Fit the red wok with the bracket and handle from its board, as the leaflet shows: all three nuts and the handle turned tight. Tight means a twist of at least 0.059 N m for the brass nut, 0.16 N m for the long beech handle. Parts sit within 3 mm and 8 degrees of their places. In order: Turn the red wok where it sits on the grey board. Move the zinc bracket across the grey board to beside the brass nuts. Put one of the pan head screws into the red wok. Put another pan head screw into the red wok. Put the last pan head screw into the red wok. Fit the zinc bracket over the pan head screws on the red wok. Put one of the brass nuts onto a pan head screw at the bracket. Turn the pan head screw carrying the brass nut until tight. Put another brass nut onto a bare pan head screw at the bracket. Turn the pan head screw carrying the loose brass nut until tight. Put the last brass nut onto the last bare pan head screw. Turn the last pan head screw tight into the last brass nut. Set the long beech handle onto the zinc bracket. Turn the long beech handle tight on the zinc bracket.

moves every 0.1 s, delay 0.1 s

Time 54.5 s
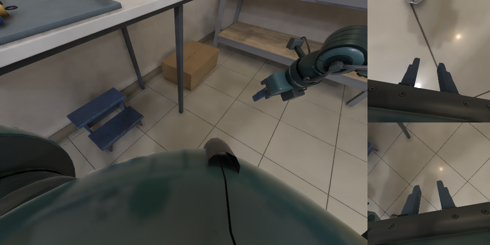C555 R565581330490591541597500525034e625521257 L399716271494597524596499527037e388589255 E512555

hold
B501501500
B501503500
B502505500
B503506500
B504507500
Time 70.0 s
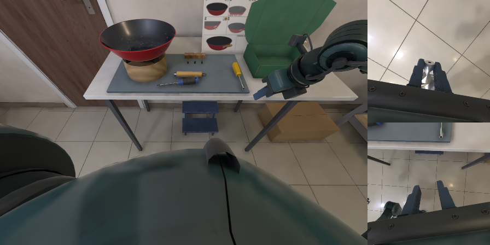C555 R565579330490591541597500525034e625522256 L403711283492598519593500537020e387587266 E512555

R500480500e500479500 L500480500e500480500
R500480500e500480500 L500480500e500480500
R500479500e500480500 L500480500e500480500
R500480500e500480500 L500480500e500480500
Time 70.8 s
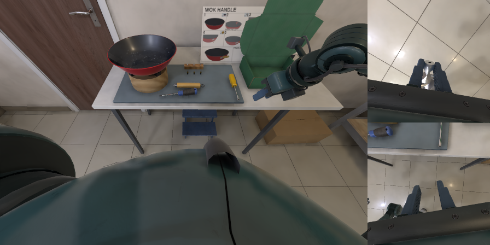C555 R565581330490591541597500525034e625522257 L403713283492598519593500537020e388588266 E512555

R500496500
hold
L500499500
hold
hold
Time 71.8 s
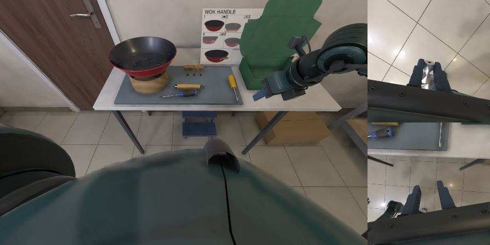C555 R565580330490591541597500525034e625521256 L403712283492598519593500537020e388586266 E512555

R500480500e500478500 L501479500e501479500
R500484500e500483500 L500484500e501484499
Re500491500 L500492500
hold
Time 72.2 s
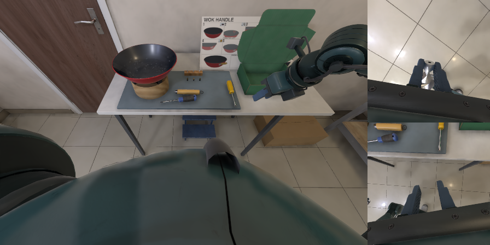C555 R565581330490591541597500525034e625522257 L403713283492598519593500537020e389587266 E512555

hold
hold
hold
R500499500 L512497507501501497500
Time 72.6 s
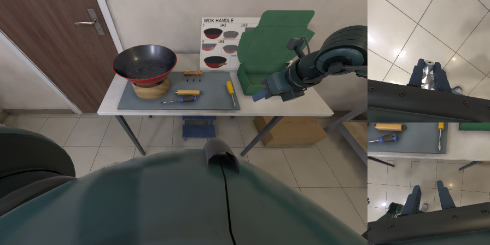C555 R565581330490591541597500525034e625521257 L403713283492598519593500537020e388587266 E512555

L525495516502503493500
L540493526504505489500
L551490531505506486500
L556488532505507485500
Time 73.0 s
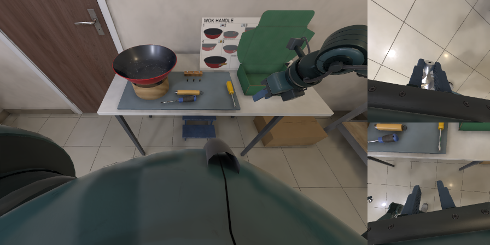C555 R565581330490591541597500525034e625521257 L416710291505597523594487531020e389587268 E512555

L556485533505508485500
L557482531505508485500
L555480528505508485500
L556476527505510485500
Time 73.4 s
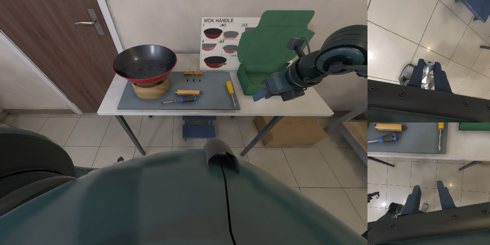C555 R565581330490591541597500525034e625521256 L440704304529592528592465519020e392588273 E512555

L555473526504511485500
L555471524504511485500
L554470522504511486500
L552468519504512487500
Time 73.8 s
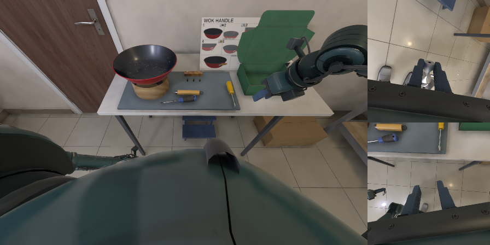C555 R565581330490591541597500525034e625521256 L464692314552581526584445502020e395588280 E512555

L553464517504513487500
L551461513504514487500
L550459510504515488500
L547458507505517489500
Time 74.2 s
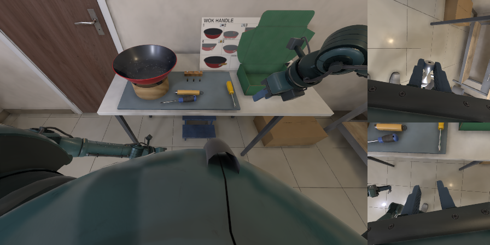C555 R565581330490591541597500525034e625521257 L487676321571568518570431483020e400585290 E512555

L544458505505517489500
L541458502505518491500
L539457499505519492500
L534458497505519494500
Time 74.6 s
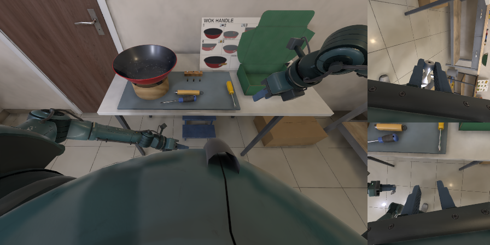C555 R565581330490591541597500525034e625521257 L506658322583556502552424461020e407579301 E512555

L530460494505519495500
L526461492506519496500
L523463491507519498500
L519465491508519500500
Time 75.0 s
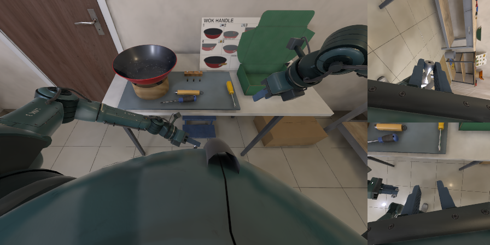C555 R565581330490591541597500525034e625521257 L518641319584551483533425442020e414569312 E512555

L515468491508519501500
L511470491508519502500
L508472491509518503500
L505475492510517505500
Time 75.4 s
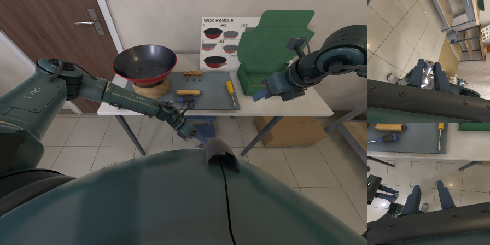C555 R565581330490591541597500525034e625521257 L525627315576556467516434426020e422555321 E512555

L502478494510516506500
L499479496511515507500
L497480498512515508500
L496481500514514509500e526453502
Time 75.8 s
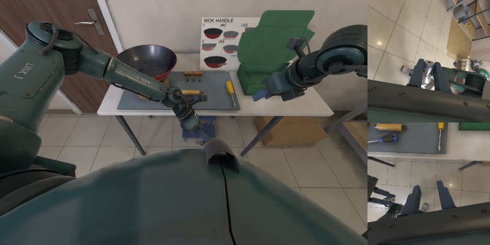C555 R565581330490591541597500525034e625521257 L525617312561569461503448414020e431539325 E512555

L495483502514512509500e525453498
L494483505514511510500
L492483507515510510500
L492482509516509510500
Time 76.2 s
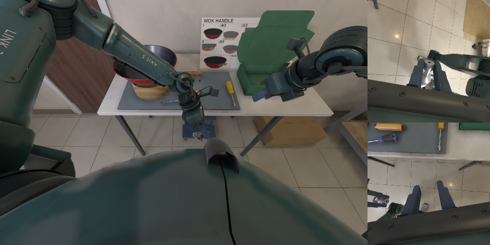C555 R565581330490591541597500525034e625522257 L523610314544584468493467406020e441519324 E512555

L491483511516508510500
L491483513516508511500e519464483
L491482513516507510500e513471484
L493485511513505508500e508479487
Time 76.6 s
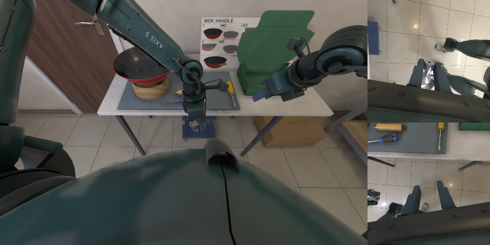C555 R565581330490591541597500525034e625521257 L519602319527595485484489402020e450501318 E512555

L495488509510503506500e504487491
hold
L500498502502500501500
L500500500
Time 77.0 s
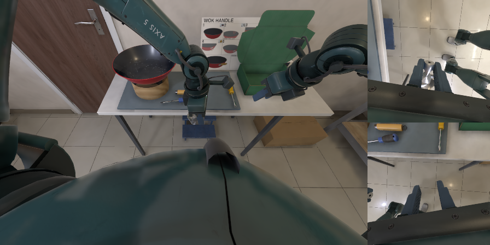C555 R565581330490591541597500525034e625521257 L518598322520598496481500402020e452494314 E512555

hold
B501500500
B506501500
B515503500
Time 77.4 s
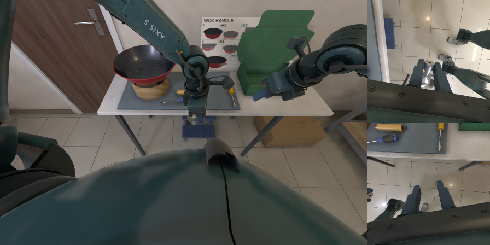C555 R565581330490591541597500525034e625521256 L518598322520598497482501402020e453494313 E512555

B527505499
B538507499
B548509499
B555511500
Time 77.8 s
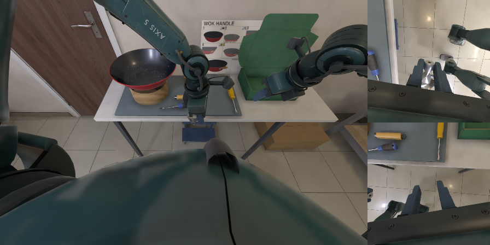C555 R565581330490591541597500525034e625521254 L518598322520598497482501402020e452494311 E512555

L500500501 B561512500
B564512499
B565512499
B565512499
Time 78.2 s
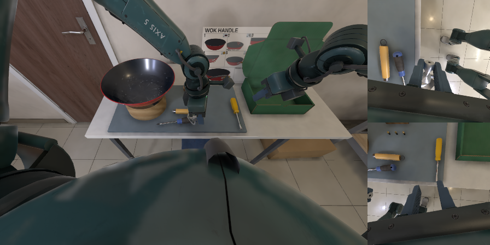C555 R565581330490591541597500525034e625521253 L518598322520598497482501402020e452494310 E512555

B562511499
B558510499
B551509499
B543508499
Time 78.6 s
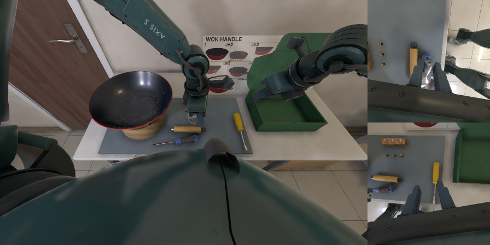C556 R565581330490591541597500525034e625521253 L518598321520598497482500402020e452494310 E512555

B533507500
B522505500
B512502500
hold
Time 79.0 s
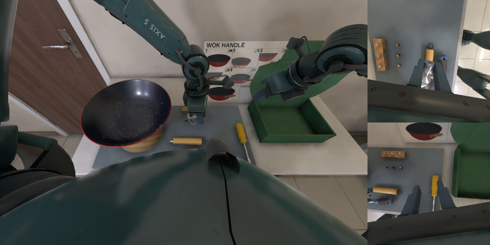C556 R565581330490591541597500525034e625521255 L518598321520598496482500402020e452494312 E512555

hold
hold
hold
hold
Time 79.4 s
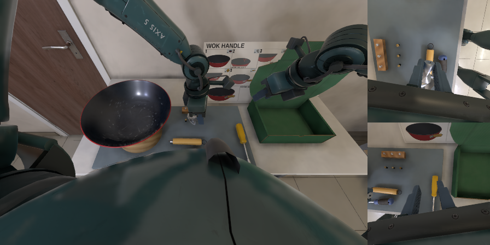C555 R565581330490591541597500525034e625521257 L518598322520598497482501402020e453494314 E512555

hold
L500501500
L501507503e499509506
L502515507e498519512
L503525511e498529516
